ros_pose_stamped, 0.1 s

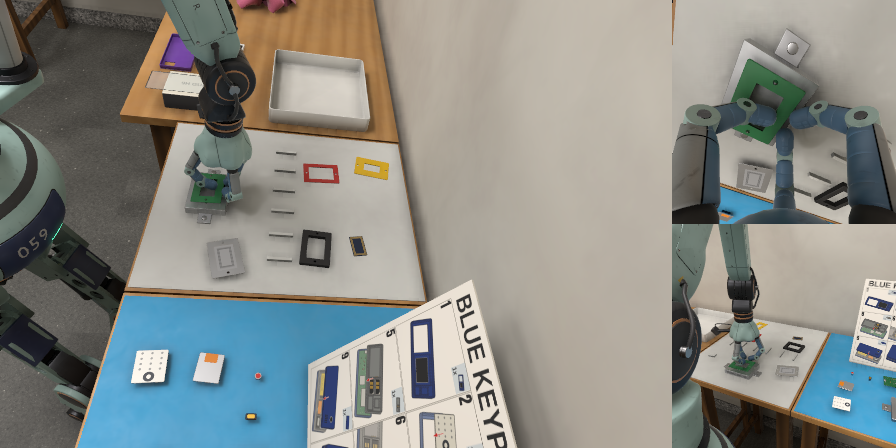R 292 199 21, -6 -2 -100, 95 30 -6, 15, tips 0 -17 133, 12 8 132, -12 8 131. Base. Camera 563 -304 638, -6 63 -77, 95 27 15
pose: {position: {x: 0.2923, y: 0.1990, z: 0.0214}, orientation: {x: -0.590, y: -0.807, z: 0.028, w: 0.017}}
gripper: {position: 0.0148}
thumb: {thumb_x: 0.0000, thumb_y: -0.0170, thumb_z: 0.1326}
index: {index_x: 0.0117, index_y: 0.0082, index_z: 0.1315}
middle: {middle_x: -0.0124, middle_y: 0.0082, middle_z: 0.1312}
base: {forward: 0.0000, left: 0.0000, turn_left: 0.000}

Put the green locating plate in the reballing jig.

pose: {position: {x: 0.2923, y: 0.1991, z: 0.0164}, orientation: {x: -0.590, y: -0.806, z: 0.027, w: 0.017}}
gripper: {position: 0.0111}
thumb: {thumb_x: 0.0000, thumb_y: -0.0142, thumb_z: 0.1310}
index: {index_x: 0.0109, index_y: 0.0065, index_z: 0.1307}
middle: {middle_x: -0.0121, middle_y: 0.0065, middle_z: 0.1305}
